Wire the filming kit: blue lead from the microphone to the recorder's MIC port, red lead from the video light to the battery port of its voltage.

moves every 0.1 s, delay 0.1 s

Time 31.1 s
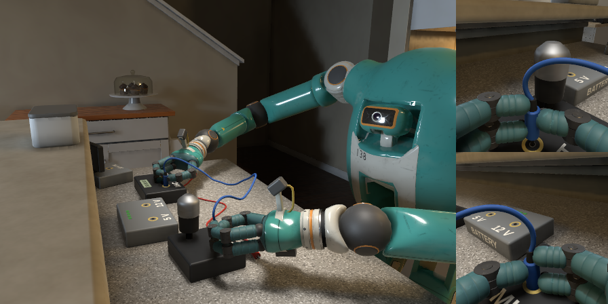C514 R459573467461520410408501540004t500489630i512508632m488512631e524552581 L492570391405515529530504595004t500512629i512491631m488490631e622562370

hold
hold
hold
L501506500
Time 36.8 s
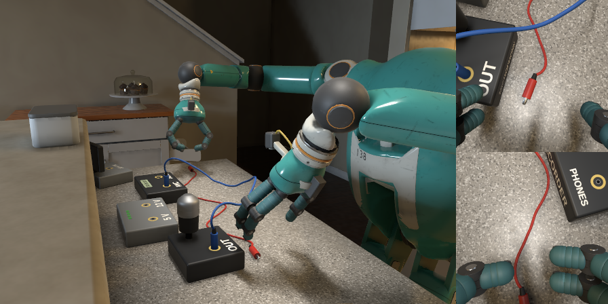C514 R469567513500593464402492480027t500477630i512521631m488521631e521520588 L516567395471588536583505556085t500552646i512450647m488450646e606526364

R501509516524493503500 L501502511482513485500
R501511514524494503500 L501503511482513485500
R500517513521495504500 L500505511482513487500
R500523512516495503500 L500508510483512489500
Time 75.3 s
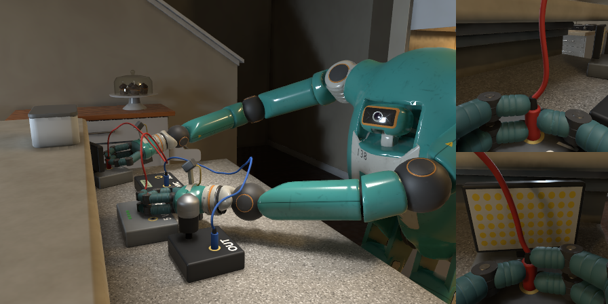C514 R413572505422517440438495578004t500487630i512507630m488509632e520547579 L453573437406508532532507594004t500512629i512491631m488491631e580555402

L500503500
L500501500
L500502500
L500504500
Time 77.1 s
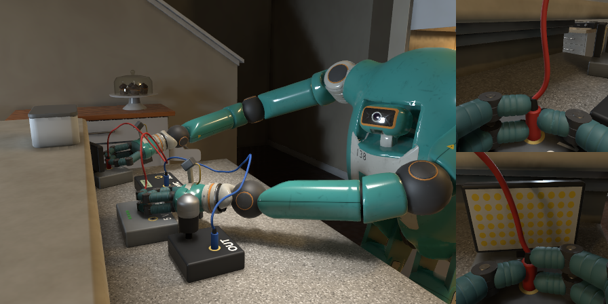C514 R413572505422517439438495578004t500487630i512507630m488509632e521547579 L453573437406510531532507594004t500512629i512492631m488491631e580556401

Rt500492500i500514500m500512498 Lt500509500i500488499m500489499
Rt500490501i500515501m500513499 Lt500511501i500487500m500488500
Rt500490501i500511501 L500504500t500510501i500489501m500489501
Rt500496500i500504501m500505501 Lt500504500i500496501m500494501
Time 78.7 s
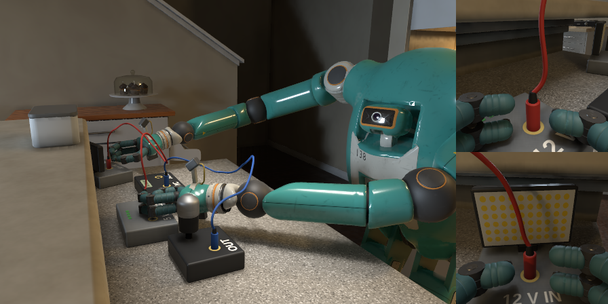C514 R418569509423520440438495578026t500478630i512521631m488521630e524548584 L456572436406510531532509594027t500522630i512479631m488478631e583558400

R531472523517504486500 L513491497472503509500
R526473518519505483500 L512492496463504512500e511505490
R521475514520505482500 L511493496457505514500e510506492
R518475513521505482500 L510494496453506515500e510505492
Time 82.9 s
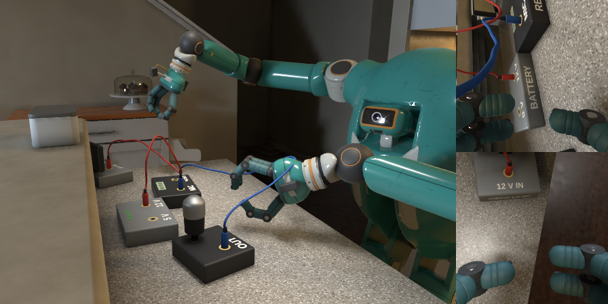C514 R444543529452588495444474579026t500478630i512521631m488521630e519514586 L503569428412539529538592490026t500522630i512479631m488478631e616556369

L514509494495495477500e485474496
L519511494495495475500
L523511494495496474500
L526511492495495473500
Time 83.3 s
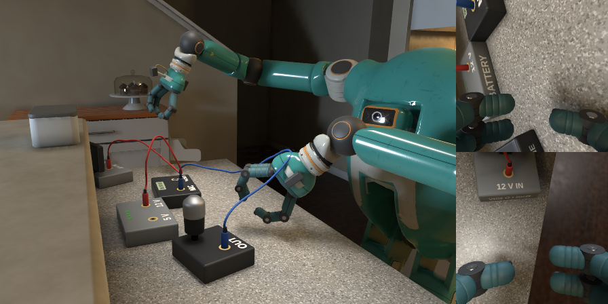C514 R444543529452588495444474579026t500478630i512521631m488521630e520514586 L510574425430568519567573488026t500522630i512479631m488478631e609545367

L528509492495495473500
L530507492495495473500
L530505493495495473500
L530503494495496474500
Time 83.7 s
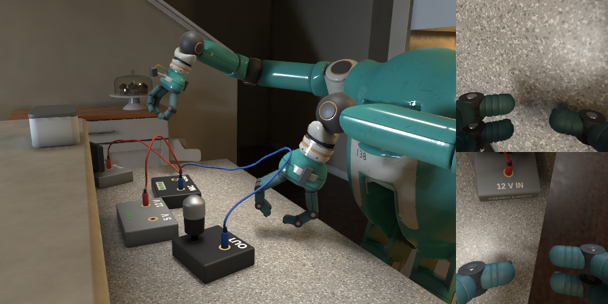C514 R444543529452588495444474579026t500478630i512521631m488521630e520514586 L523578421461592509591540489026t500522630i512479631m488478631e603535368

L529501495495496476500
L526499496496496479500
L520499497497497483500
L512499498498498490500
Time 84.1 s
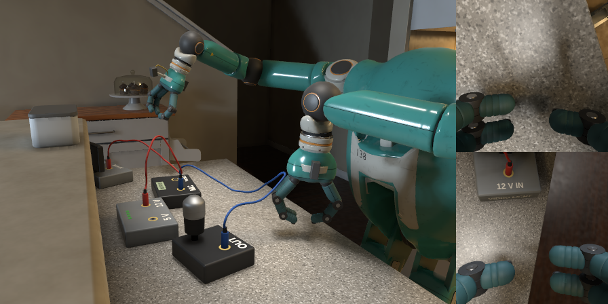C514 R444543529452588495444474579026t500478630i512521631m488521630e520514586 L536579419494600501600506493026t500522630i512479631m488478631e597529370

hold
hold
hold
R508501496501496499500 L507498499t500509500i500492500m500492499
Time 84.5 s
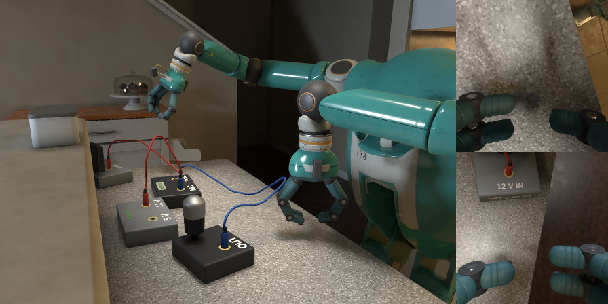C514 R444543529452588495444474579026t500478630i512521631m488521630e520514586 L538579419499600500600501495026t500522630i512479631m488478631e596528371

R518503491503489498500 L515496498t500514504i500483507m500484507
R532505484504481497500 L523493495t500516508i500485507
R543507478505475496500 L526490492500499501500i500489506
R550510471505471495500 L525481488499498503500m500496502
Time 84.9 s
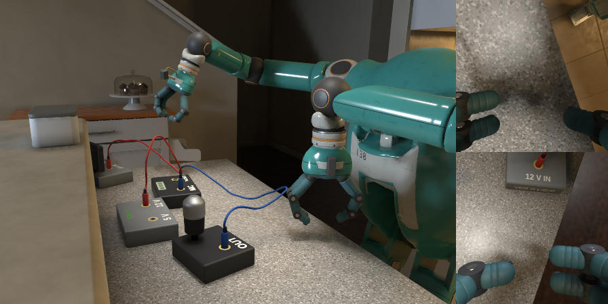C514 R457546522458590489425472560026t500478630i512521631m488521630e522514589 L547576416498600500600502495057t500538636i512464638m488464638e602526367

R553514464506469494500 L521473483498496505500
R552518458506468494500 L514465477498494508500
R549522455506468494500 L507461473498493510500
R542524453506470494500 L500458472497492511500
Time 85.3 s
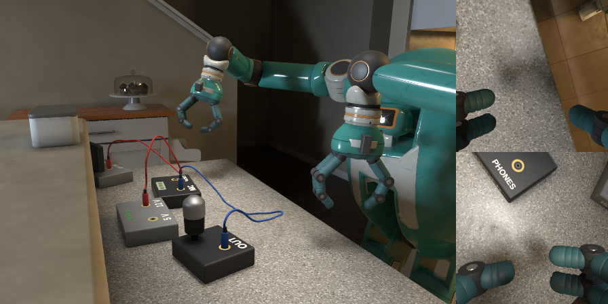C514 R477552507471594481406475522026t500478630i512521631m488521630e520516587 L553564408489599497599511502060t500539638i512462638m488462638e612520361

R536527451506472495500 L495457473497491512500
R528529453504475495500 L491462478497491513500
R521531456504478495500 L490467482497492512500
R515532460503482496500 L492476488497494509500
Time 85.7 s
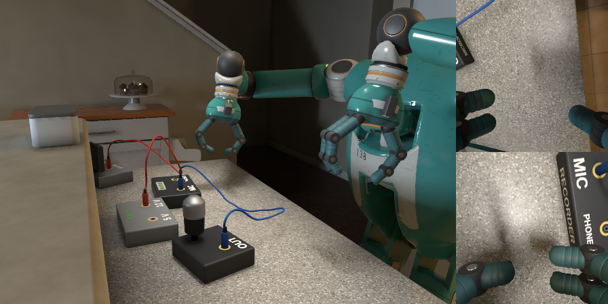C514 R492565486486597481403482481026t500478630i512521631m488521630e512525571 L550546398471595490594530513060t500539638i512462638m488462638e622511358

R508530467502486498500 L494485493498496506500
R499527481501492499500 L496492497499498503500
R492522493
R494515499
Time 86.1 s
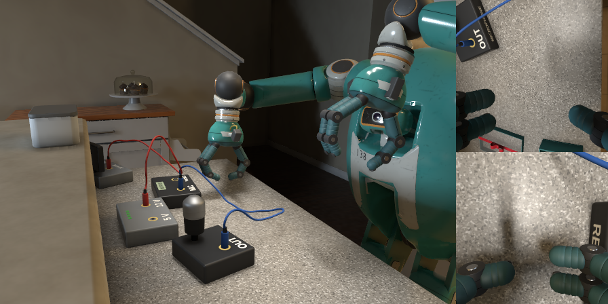C514 R493577474492598483408486463026t500478630i512521631m488521630e509533558 L548540395465593486591537517060t500539638i512462638m488462638e624508358

R498509500
R500504500
hold
hold
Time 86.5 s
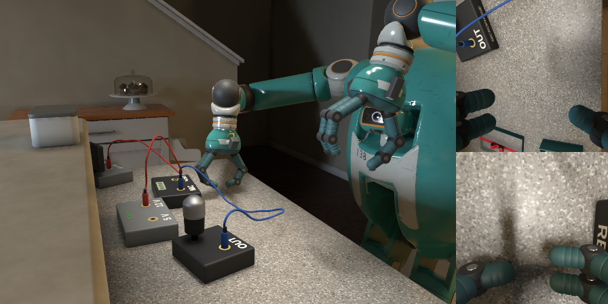C514 R492581474492598482408486464026t500478630i512521631m488521630e509535558 L548540395465593486591537517060t500539638i512462638m488462638e624508358

hold
R499503501
R498506501
R496508500
R494507500
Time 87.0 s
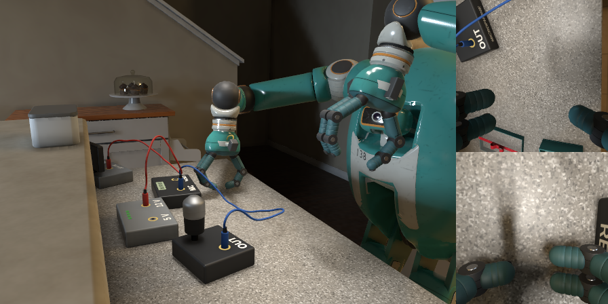C514 R492582474492598482408486464026t500478630i512521631m488521630e509536558 L548540395465593486591537517060t500539638i512462638m488462638e624508358

R492504500
R491501500
R490500500
R489501501m500502501
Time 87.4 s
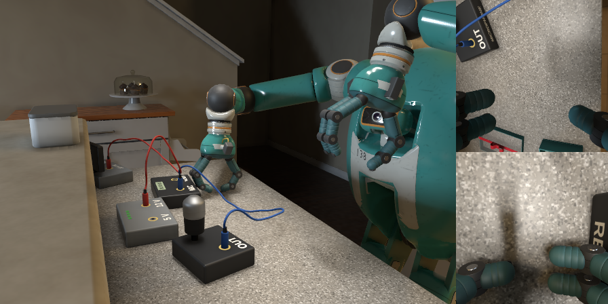C514 R489584474492598482408486463025t500478630i512521631m488519629e509536557 L548540395465593486591537517060t500539638i512462638m488462638e624508358

R487501501
R485501501m500506503
R484502500500501499500
R484502500i500501500m500507503
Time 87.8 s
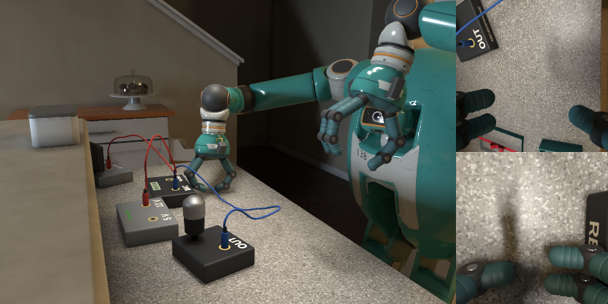C514 R485584474492598482408485463023t500478630i512520631m488517629e509536557 L548540395465593486591537517060t500539638i512462638m488462638e624508358

R485502501m500508503
R486502501m500509503
R488502501m500510503
R491502501i500502500 L499500500
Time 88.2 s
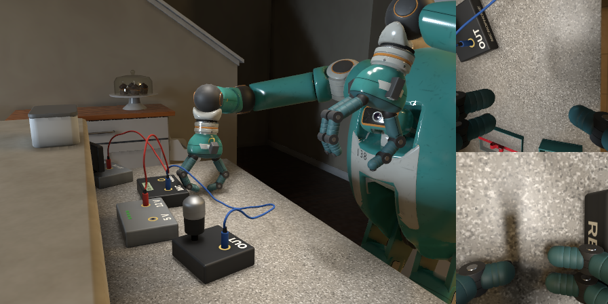C514 R480584474491598482408485464024t500478630i512520631m488518630e509536556 L548540395465593486591537517060t500539638i512462638m488462638e624508358

R493501500m500509502
R495501500m500509502
hold
Ri500499500
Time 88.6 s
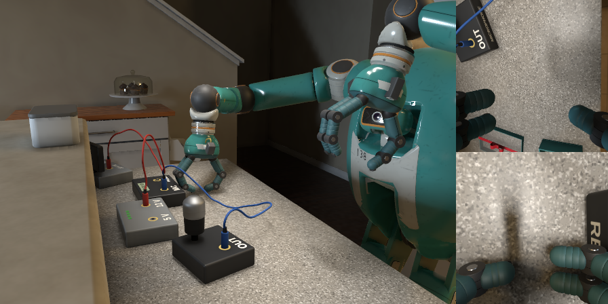C514 R479584475492598482408486464027t500478630i512522631m488523631e509536555 L548540395465593486591537517060t500539638i512462638m488462638e624508358

Ri500499500
Rm500504500
Rm500502500
Rm500500499
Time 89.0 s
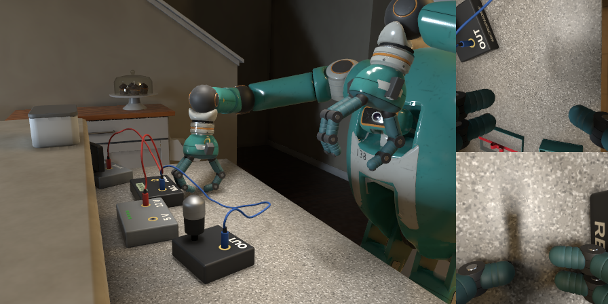C514 R478584475492598482408486464028t500478630i512521630m488526632e509536555 L548540395465593486591537517060t500539638i512462638m488462638e624508358

hold
R502500500t500494500i500506500m500505499
R506499502t500487503i500515505m500512504
R511497506t500484507i500515507m500512507
R516490512499500501500t500488507i500512507
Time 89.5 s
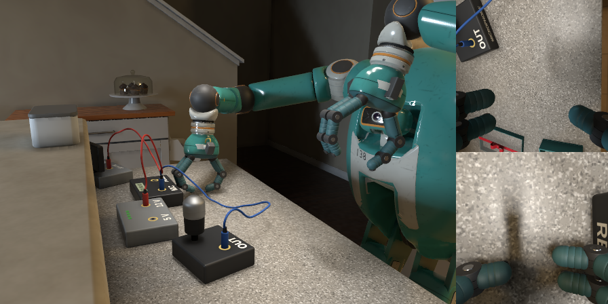C514 R479584475492598482408486464038t500473630i512526632m488530632e509535556 L548540395465593486591537517060t500539638i512462638m488462638e624508358

R519482518499501502500
R518472526499502503500
R516465532498503504500m500500501
R512457537497504505500
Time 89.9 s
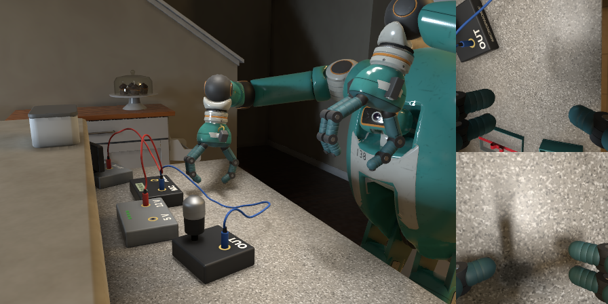C514 R487576482489597481408483466060t500461637i512538638m488538638e511531566 L548540395465593486591537517060t500539638i512462638m488462638e624508358

R509453540497504506500
R505454538497504507500
R502456534497505507500
R499462529497505506500
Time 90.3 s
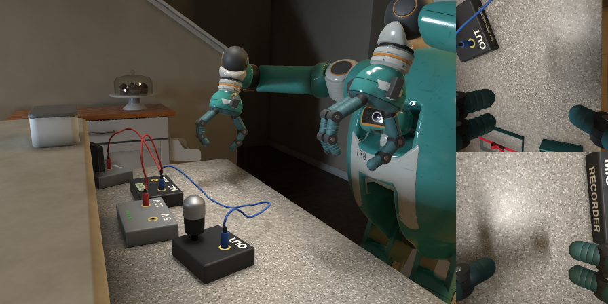C514 R491556499478595477408472473060t500461637i512538639m488538639e518518584 L548540395465593486591537517060t500539638i512462638m488462638e624508358

R498470524498503505500
R498479516499502504500
R498487508
R498495503499501501500
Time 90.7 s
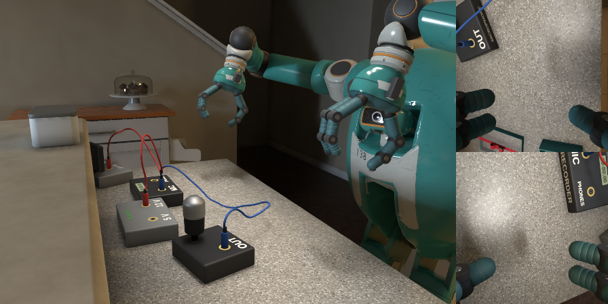C514 R490543509469592475409463479060t500461637i512538639m488538639e527507594 L548540395465593486591537517060t500539638i512462638m488462638e624508358

R499499501
hold
hold
hold
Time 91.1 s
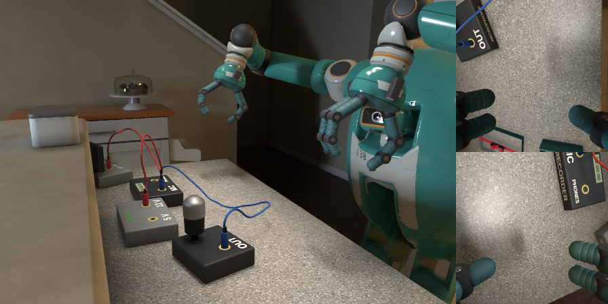C514 R490541510468591474410462480060t500461637i512538639m488538639e528506595 L548540395465593486591537517060t500539638i512462638m488462638e624508358

hold
hold
hold
hold
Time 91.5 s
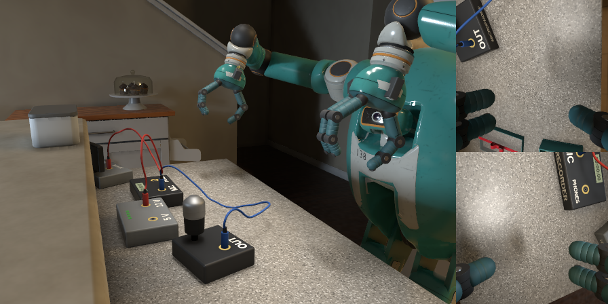C514 R490541510468591474410462480060t500461637i512538639m488538639e528506595 L548540395465593486591537517060t500539638i512462638m488462638e624508358

hold
hold
hold
hold
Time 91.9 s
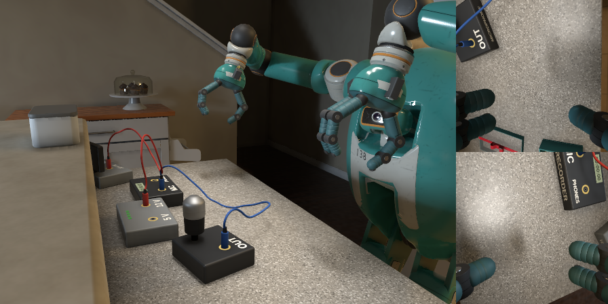C514 R490541510468591474410462480060t500461637i512538639m488538639e528506595 L548540395465593486591537517060t500539638i512462638m488462638e624508358

done
